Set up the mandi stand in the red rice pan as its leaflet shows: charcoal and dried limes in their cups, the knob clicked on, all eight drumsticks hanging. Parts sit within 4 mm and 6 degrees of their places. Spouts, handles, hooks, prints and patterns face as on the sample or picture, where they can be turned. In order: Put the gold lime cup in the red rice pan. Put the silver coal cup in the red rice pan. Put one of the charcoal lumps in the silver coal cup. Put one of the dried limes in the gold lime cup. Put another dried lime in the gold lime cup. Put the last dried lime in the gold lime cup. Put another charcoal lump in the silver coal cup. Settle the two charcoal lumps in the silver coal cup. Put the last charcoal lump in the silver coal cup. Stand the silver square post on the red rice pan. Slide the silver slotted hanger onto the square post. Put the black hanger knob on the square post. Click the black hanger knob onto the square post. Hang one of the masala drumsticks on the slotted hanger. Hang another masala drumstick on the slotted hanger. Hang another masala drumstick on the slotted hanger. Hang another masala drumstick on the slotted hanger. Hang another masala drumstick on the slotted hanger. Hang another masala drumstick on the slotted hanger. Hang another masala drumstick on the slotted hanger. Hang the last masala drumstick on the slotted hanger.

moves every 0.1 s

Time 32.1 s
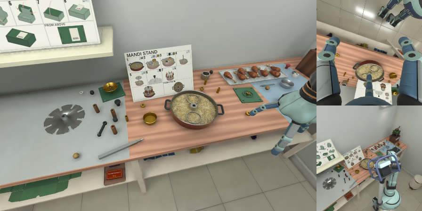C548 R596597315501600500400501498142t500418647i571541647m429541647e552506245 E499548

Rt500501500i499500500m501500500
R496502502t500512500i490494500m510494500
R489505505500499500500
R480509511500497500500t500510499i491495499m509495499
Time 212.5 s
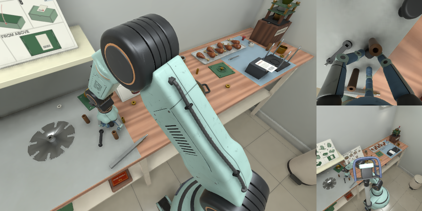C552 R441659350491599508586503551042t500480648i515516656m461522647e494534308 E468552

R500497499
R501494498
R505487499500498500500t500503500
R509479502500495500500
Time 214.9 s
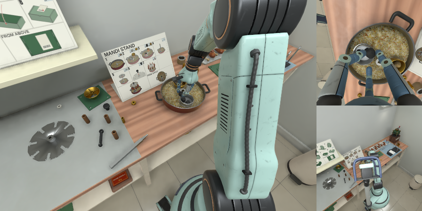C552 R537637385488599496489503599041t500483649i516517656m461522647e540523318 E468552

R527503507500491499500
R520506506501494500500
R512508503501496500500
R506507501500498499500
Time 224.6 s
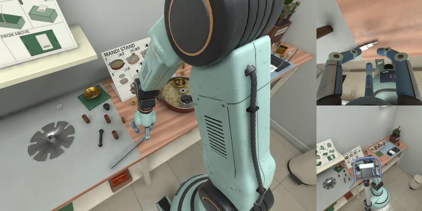C552 R484649331490598483596506474043t500470647i525515647m475515647e519516300 E468552

R483502483498519498500
R484502484498518498500
R485503485499516499500
R486504485499516499500
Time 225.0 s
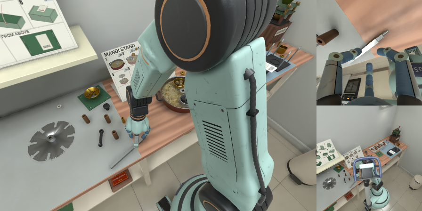C552 R477650323488598484586502448043t500470647i525515647m475515647e516516298 E468552

R488504487498514499500
R489505489498511499500
R491506491499509500500
R493507493500508500500
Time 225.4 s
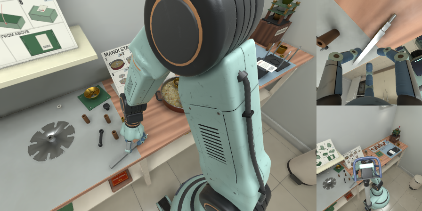C552 R471652318486598484575500434043t500470647i525515647m475515647e513517297 E468552

R495508495500505500500
R497507496499502500500
R498504498
hold
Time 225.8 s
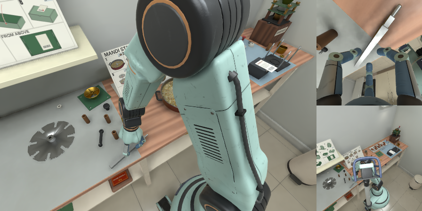C552 R470655317485598484571499430043t500470647i525515647m475515647e511518298 E468552

hold
hold
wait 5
R500508500501500500500
R499515500
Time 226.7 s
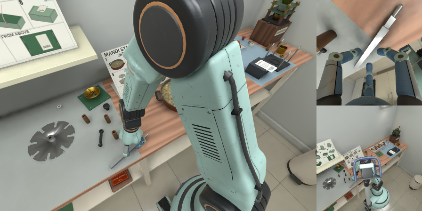C552 R470657317485598485571500430043t500470647i525515647m475515647e510519299 E468552

R499515499
R499512498
R499507499501500500500
hold
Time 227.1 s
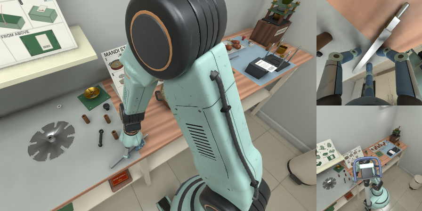C552 R469661316486598486571500430042t500470647i524514645m475515647e506522301 E468552

Ri503501502
hold
Rt500506500i499499502m505497500
hold
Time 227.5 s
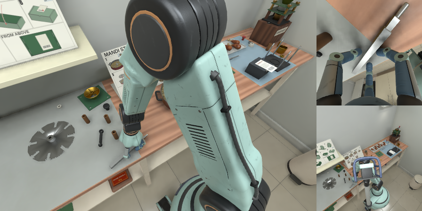C552 R469661316486598486571500430038t500473647i523514645m477514647e506522301 E468552

Rt500506500i498499502m505497500
Rt500506500i498499502m505497500
Rt500506500i498498502m505497500
Rt500506499i498498501m505497499
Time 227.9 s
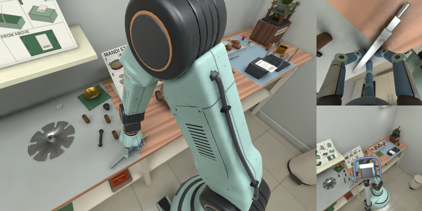C552 R469662316486598486571500430025t500480647i518511646m482510647e506522301 E468552

Rt500503500i498498501m505497500
Rt500500499i498498501m501499500
Rt500499500i498498501
Ri498498501
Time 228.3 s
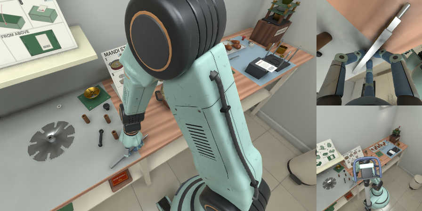C552 R469662316486598486571500430022t500480647i515509646m484510647e506522301 E468552

Ri498498501
Ri498498501
Ri497498501
Rt500513495i489493494m515491492
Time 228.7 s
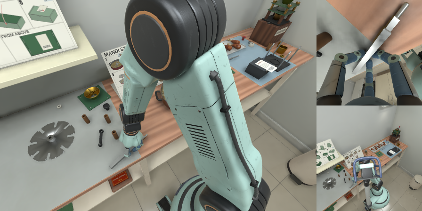C552 R469662316486598486571501430019t500480647i512508646m484509647e506522301 E468552

Rt500524487i477485482m528484480
Rt500532479i469480470m534480470
Rt500528482i476482477m524482478
Rt500521488i483486485m517485486
